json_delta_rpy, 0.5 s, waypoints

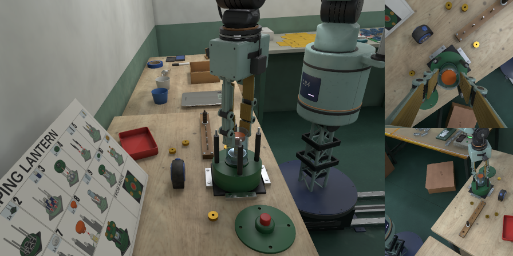R 755 448 156, 0 0 -100, -90 -43 0, 57. Base. Camera 1049 998 525, -26 -83 -49, -94 33 -6

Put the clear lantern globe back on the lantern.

{"arm": {"position": {"x": -0.1, "y": 0.0, "z": -7.8}, "grip": 0.30}}
